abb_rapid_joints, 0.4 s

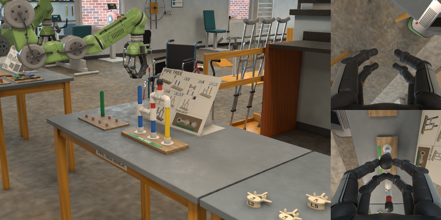R joints 14 13 73 33 105 165 93, 563 -312 1145, 0 0 -100, 100 -3 0, 23, tips 18 -18 146, 18 20 146, -18 6 146, -18 -5 146. L joints 32 18 81 19 74 -163 70, 507 461 1186, 0 0 -100, -88 -47 0, 33, tips 18 25 146, 18 -25 147, -18 -24 147, -18 24 147. Torso joints 839. Base. Camera -532 -1754 1467, 64 73 -26, 75 -66 0
T_ROB_R: MoveAbsJ [13.6,13.0,72.5,32.8,105.0,164.9,93.2], vmax, fine, tool0;
T_ROB_R: g_MoveTo 22.7;
T_ROB_R: Set_thumb [18.2,-18.3,145.8];
T_ROB_R: Set_index [18.4,20.4,145.9];
T_ROB_R: Set_middle [-18.4,5.5,146.1];
T_ROB_R: Set_ring [-18.4,-4.5,146.1];
T_ROB_L: MoveAbsJ [31.9,17.8,81.2,19.1,74.0,-163.3,69.8], vmax, fine, tool0;
T_ROB_L: g_MoveTo 33.3;
T_ROB_L: Set_thumb [18.0,24.7,146.1];
T_ROB_L: Set_index [18.4,-24.7,146.6];
T_ROB_L: Set_middle [-18.4,-24.4,146.8];
T_ROB_L: Set_ring [-18.4,24.2,146.7];
Set_torso [839.3];
Set_base [0.0,0.0,0.0];

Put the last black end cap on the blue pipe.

T_ROB_R: MoveAbsJ [18.6,18.2,64.0,35.4,108.2,161.3,91.4], vmax, fine, tool0;
T_ROB_R: g_MoveTo 8.1;
T_ROB_R: Set_thumb [18.3,-1.9,138.7];
T_ROB_R: Set_index [18.4,-3.5,135.8];
T_ROB_R: Set_middle [-18.4,-18.5,132.0];
T_ROB_R: Set_ring [-18.4,19.3,132.3];
T_ROB_L: MoveAbsJ [32.0,17.7,81.3,19.1,74.0,-163.4,69.8], vmax, fine, tool0;
T_ROB_L: g_MoveTo 33.2;
T_ROB_L: Set_thumb [18.0,24.9,146.1];
T_ROB_L: Set_index [18.4,-24.6,146.6];
T_ROB_L: Set_middle [-18.4,-24.5,146.7];
T_ROB_L: Set_ring [-18.4,24.3,146.6];
Set_base [0.0,0.1,0.0];
